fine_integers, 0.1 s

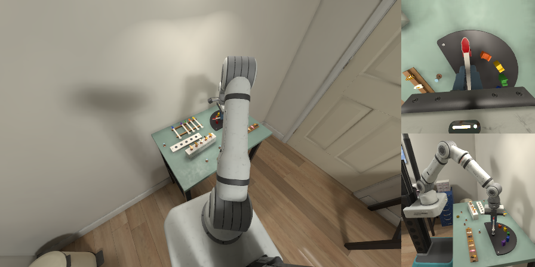R 597 -287 59, 0 0 -100, 99 -15 0, 9. Camera -4 120 706, 60 -25 -76, -39 -92 0
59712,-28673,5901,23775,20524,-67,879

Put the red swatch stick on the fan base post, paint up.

59726,-28675,5675,23864,20420,-68,0
